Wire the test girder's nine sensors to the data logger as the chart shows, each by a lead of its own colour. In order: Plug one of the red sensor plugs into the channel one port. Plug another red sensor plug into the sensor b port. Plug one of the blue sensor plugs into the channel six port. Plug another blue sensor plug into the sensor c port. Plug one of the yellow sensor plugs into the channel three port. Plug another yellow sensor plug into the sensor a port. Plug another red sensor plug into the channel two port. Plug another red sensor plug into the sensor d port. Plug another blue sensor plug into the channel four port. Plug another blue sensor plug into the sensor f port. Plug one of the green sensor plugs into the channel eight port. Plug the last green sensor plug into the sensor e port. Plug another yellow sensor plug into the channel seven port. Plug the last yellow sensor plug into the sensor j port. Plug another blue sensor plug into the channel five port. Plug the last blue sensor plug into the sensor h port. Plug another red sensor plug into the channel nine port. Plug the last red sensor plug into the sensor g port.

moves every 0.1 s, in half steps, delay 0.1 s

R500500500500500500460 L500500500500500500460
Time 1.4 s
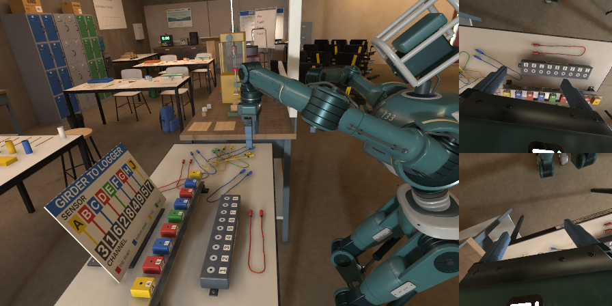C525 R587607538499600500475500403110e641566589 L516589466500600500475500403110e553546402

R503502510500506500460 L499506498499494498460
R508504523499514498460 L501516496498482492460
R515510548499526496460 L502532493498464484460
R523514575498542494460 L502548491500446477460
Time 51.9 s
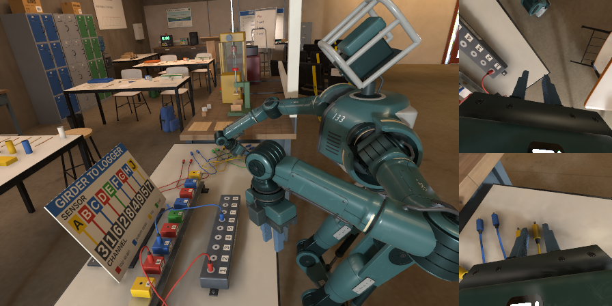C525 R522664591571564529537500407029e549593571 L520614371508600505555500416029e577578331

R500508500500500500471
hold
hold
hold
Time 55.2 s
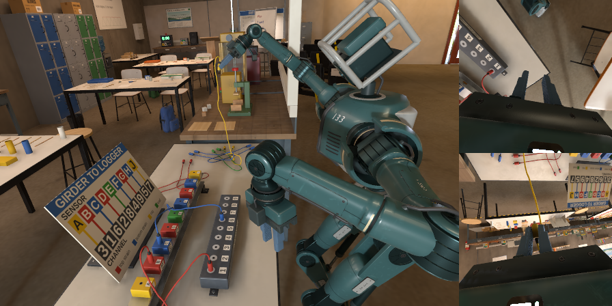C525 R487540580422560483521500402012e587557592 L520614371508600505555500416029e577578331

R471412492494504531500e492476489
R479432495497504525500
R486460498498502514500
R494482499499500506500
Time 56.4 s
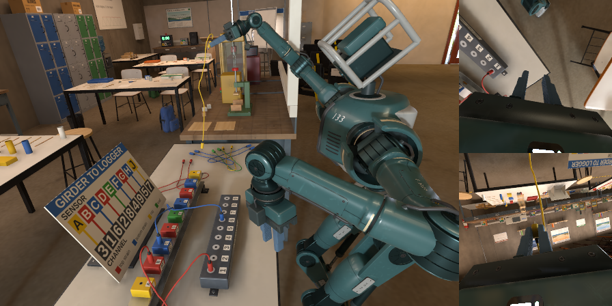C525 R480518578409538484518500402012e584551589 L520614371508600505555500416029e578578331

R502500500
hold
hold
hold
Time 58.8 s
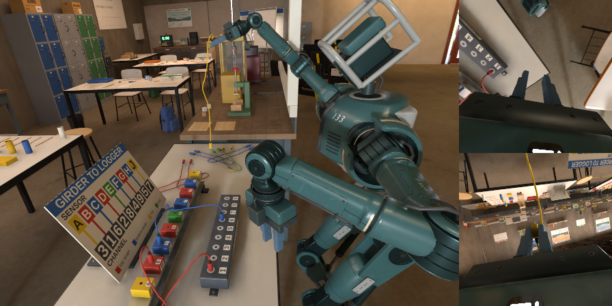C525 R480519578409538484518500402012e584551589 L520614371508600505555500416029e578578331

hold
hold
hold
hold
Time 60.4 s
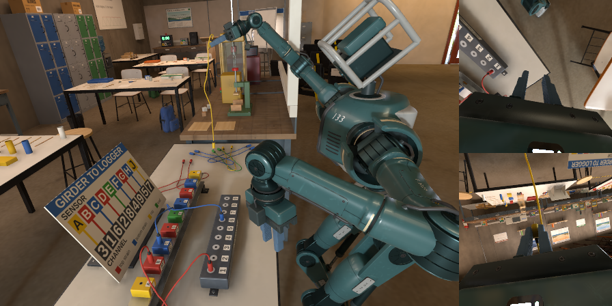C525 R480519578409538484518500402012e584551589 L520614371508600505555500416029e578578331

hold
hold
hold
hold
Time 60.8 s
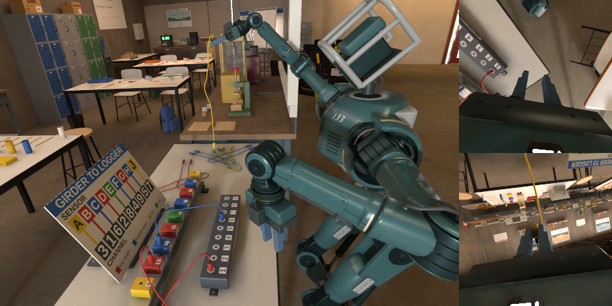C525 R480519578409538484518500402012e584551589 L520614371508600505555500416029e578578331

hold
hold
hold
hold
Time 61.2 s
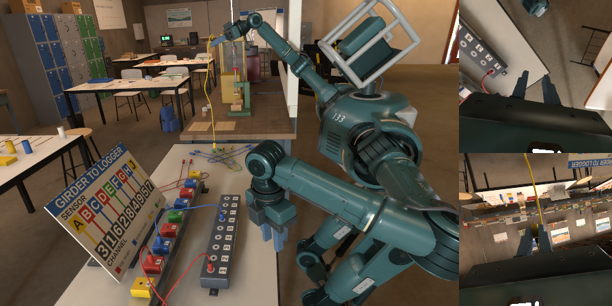C525 R480519578409538484518500402012e584551589 L520614371508600505555500416029e578578331

hold
hold
hold
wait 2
R511508488500502500500
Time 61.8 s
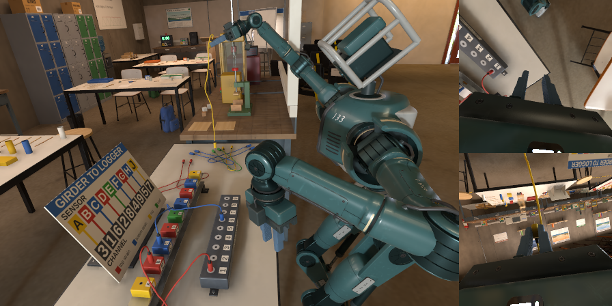C525 R480519578409538484518500402012e584551589 L520614371508600505555500416029e578578331

R523520475
R543534458500504498500
R559548442499504494500
R566554433501504494500
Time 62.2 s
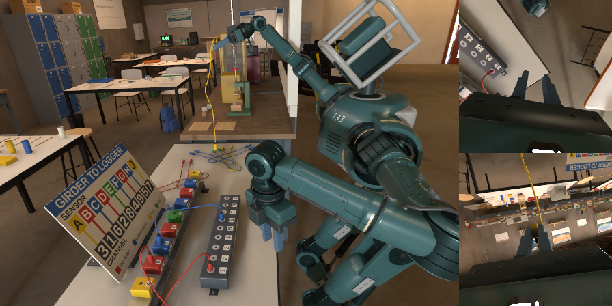C525 R485523573409538486515500401012e589555592 L520614371508600505555500416029e578578331

R567556428501506494500
R567558428501506494500
R567558426499504494500
R560562423499502492500
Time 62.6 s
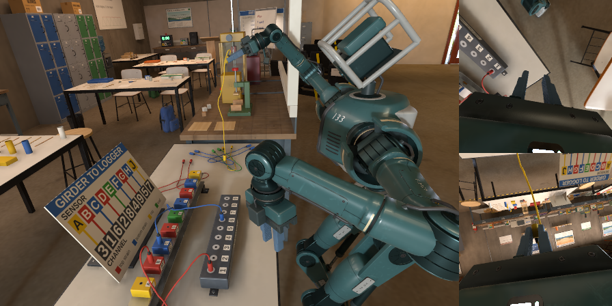C525 R500535557410542490511501401012e597562595 L520614371508600505555500416029e578578331

R550564423501500492500e512504502
R539568418501498492500e502494498
R529570415501496492500e489488495
R516572413501492492500
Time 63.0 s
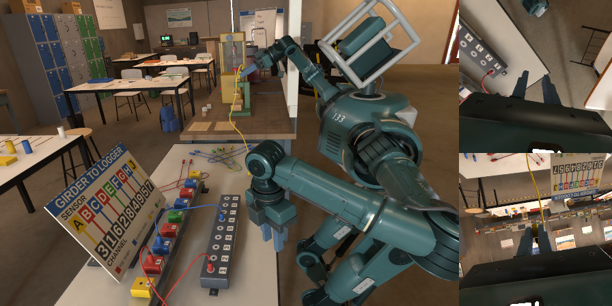C525 R511548543411545492510500400012e600563596 L520614371508600505555500416029e578578331

R506572412501490492500
R498572411501488492500
R494572412501486492500
R492572412501486492500e436468472
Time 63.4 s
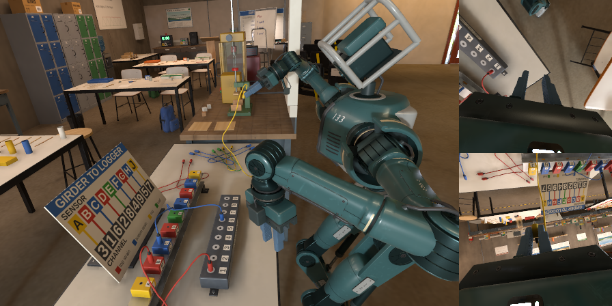C525 R514564523415551487515501401012e592559594 L520614371508600505555500416029e577578331

R492572412501488492500e426466464
R492572412501488492500e419474456
R492574414501486492500e416484449
R492572414501486492500
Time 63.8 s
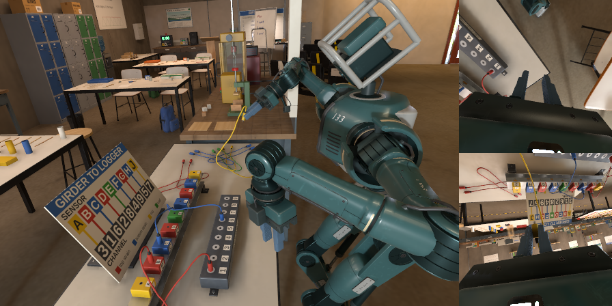C525 R512582501421557479525500403012e576552586 L520614371508600505555500416029e577578331

R492570414501488494500
R492572414503488494500
R492572412503488494500e417512422
R492572414503488494500e425518419
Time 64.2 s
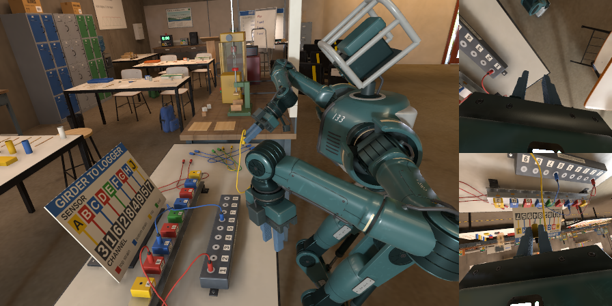C525 R510599482426562473535500406012e556552572 L520614371508600505555500416029e577578331

R492572414503486494500e433528420
R492572414503486492500e441536419
R490570413503488492500e449538418
R484566411503488494500e457538417
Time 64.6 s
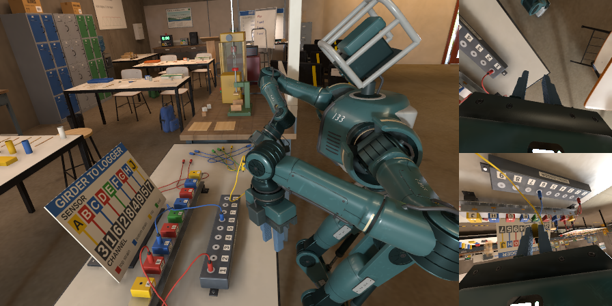C525 R508615463433567468544500410012e540557553 L520614371508600505555500416029e578578331

R476560410503486494500e465540418 L500498500502500500500
R466552410505488493500e472534415
R457544407505488493500e480528412
R447532406503488494500e487524417
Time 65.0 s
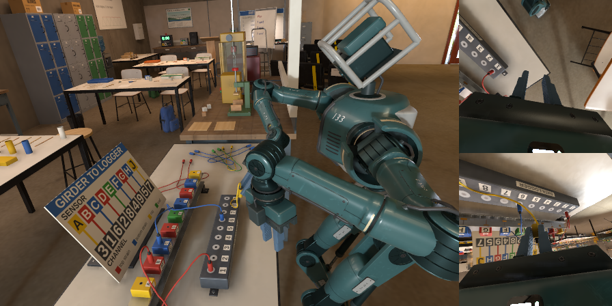C525 R503629443440572464552500414012e532566534 L520614371508600506555500416029e578578331

R439524409503488494500e493524418
R434528414503488496500e499528415
R435538424503490496500
R449546450502494498500
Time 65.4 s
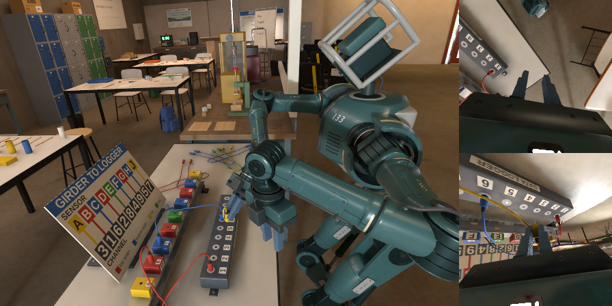C525 R493635425447575462558500419012e530572515 L520614371508600506555500416029e578578331

R465548479500496500500
R479534495
R488516502
L500502500
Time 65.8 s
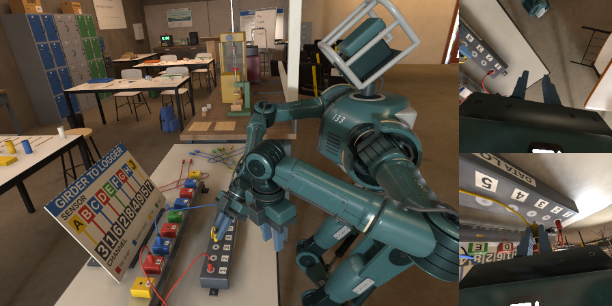C525 R483645415450576460562500421012e530580506 L520614371508600506555500416029e577578331

R498500502
hold
hold
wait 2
R500508502
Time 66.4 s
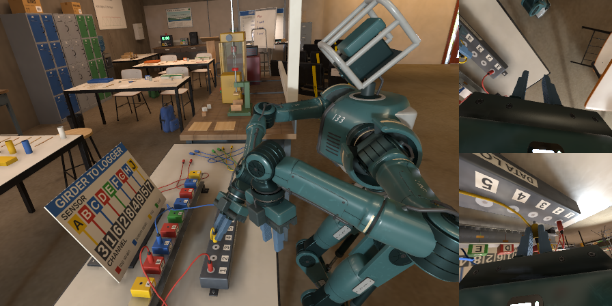C525 R483646415449576460562500421012e530581506 L520614371508600506555500416029e577578331

R500516502
R500516500
R500512500
R500514500
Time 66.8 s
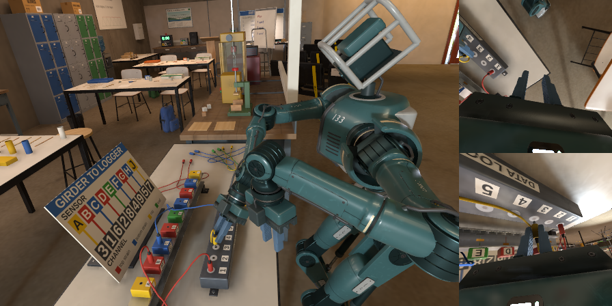C525 R483648415449576460562500421012e530582506 L520614371508600506555500416029e577578331

R500516500
R502520502
R502526502e501510492
R503528504
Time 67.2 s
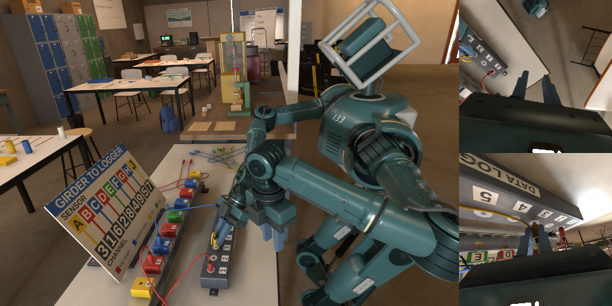C525 R483651415449576459562500421012e530584506 L520614371508600506555500416029e578578331

R503530504
hold
hold
hold
R502514502
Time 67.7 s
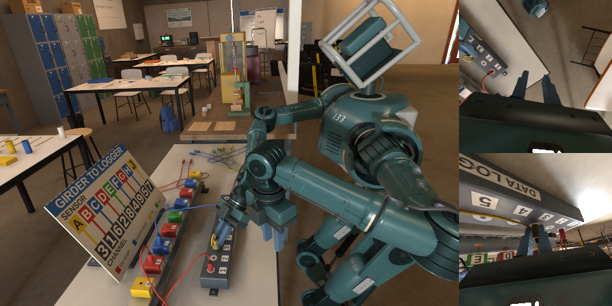C525 R483652415448575459562500422012e531585506 L521614371508600506555500416029e578578331

R500508502
R500502500
R500498500
hold
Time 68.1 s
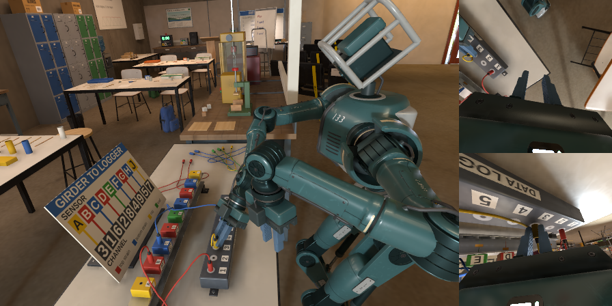C525 R483652415449576460562500421012e531585505 L520614371508599506555500416029e578578331

hold
R500498502500500500516
hold
hold
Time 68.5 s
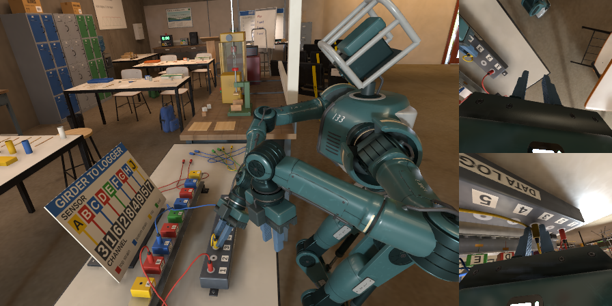C525 R483652415450576460562500421021e531585505 L520614371508600506555500416029e578578331

R500500500
R502498500
R509482507
R516462514
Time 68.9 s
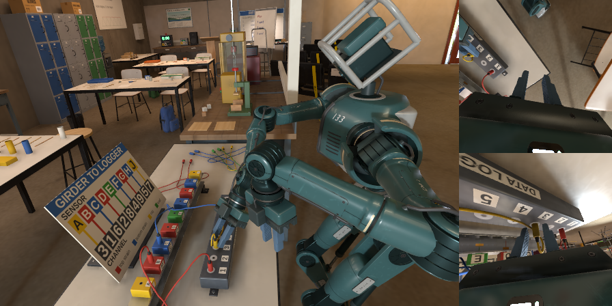C525 R483651415450576460562500421028e531584506 L520614371508600506555500416029e578578331

R525428521e494446531
R532400526500502500500e499422538
R529392538502506498500
R526402555505512493500 L500500502
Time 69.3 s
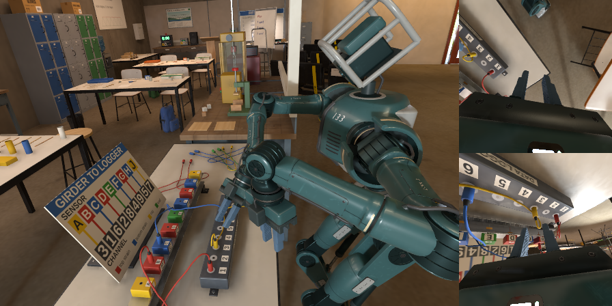C525 R489634421449576461561500421028e530573513 L520614371508599506555500416029e578578331

R529430583507522489500 L499502520502496498500
R541466608508530485500e513448567 L500510544503494494500
R544484619510534483500 L499516579507490489500
R543492623510536483500 L498522607510484487500e444444522
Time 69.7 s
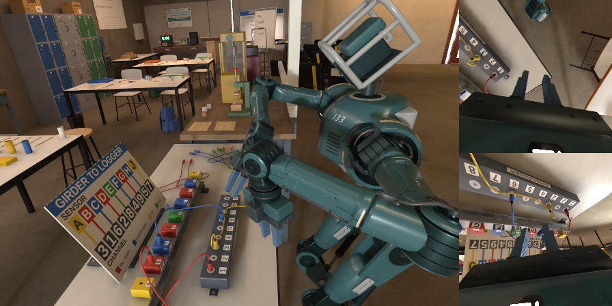C525 R497621440450582474546500411028e532560526 L520615378511599508557500418029e575576331

R545496623507536481500 L499528623514482484500e433448529
R545496623506534481500 L497526628516482484500e424462536
R545496623506534481500 L498528632516482484500e421470543
R545496623505536479500 L498526632516480486500e422474551
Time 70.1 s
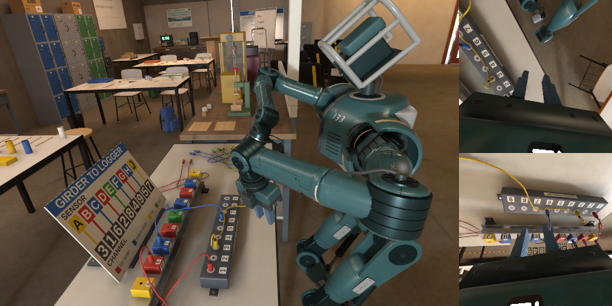C525 R507620467456589490522499402028e537554544 L520621405522596519568499426029e560565338

R545496623503536479500 L497526630518480485500e425482555
R545494623501534480500 L497526630520480485500e427492558
R547496623499534480500 L497526630518480487500e430500562
R547496623499534480500 L496526632518480487500e432508566
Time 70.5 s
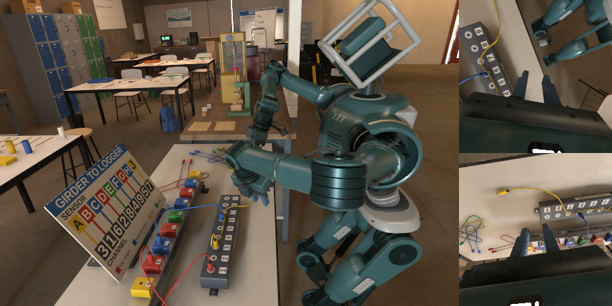C525 R515618491467594500499499400028e548553564 L519626430528590532577499436029e543561350

R545494621499536480500 L498526632521482489500e437514569
R545494621497536480500 L497526630521482489500e441522573
R545494623495534480500 L495524630521480489500e447528572
R547496623495534480500 L495526630521480491500e452534575
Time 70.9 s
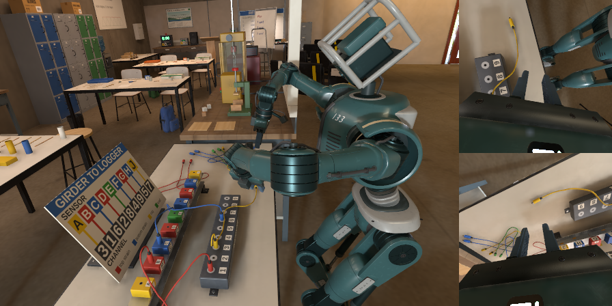C525 R526617520483598505470499405028e567557583 L519633462531581549586499448029e529564366

R547496621493534481500 L495526630521480491500e458538576
R545494621494534483500 L497528628521480491500e464542578
R545494623492536483500 L497538624521482493500e470548579
R543494621492536483500 L497550613520482495500
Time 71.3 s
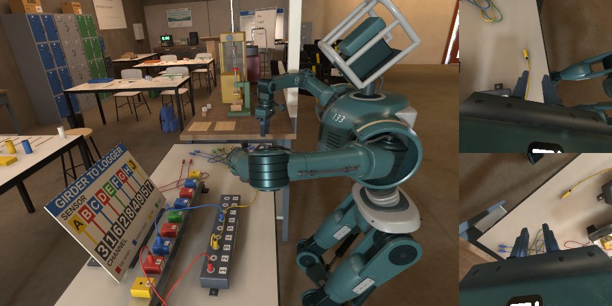C525 R536615547496600501446499416028e591567596 L518639490528571565592499461029e519572384

R542496613490532483500 L499560581514488496500
R538496600490528487500 L498562545508494499500
R525498567495520491500 L496544519
R513500535499510494500 L499520504
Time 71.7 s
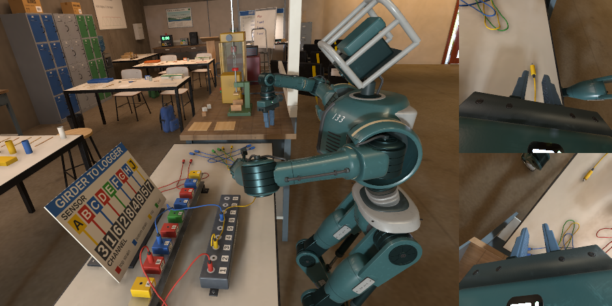C525 R544614570505600493429499430028e609578598 L518652505525564572595499468029e516585398

R504500514 L498506500
hold
hold
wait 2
L503506508
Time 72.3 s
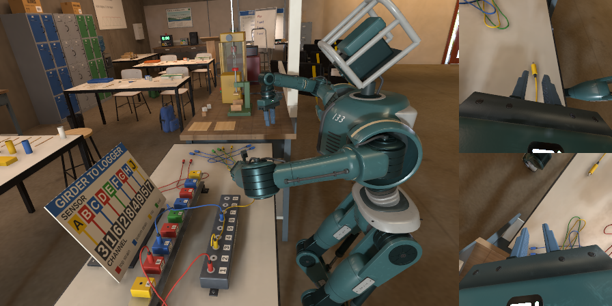C525 R545614572507600493427500432028e611579598 L518654505525564573595500468029e516587399

L506514517
L508526531
L510534541
L509538539
